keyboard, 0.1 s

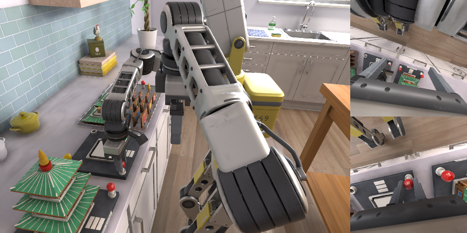R -157 543 529, 0 100 0, -15 0 -99, 25. L 13 283 410, 0 100 0, -2 0 -100, 110. Base. Camera 1516, 2 55 84, 100 -4 0

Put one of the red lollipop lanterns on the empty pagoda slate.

R> z11
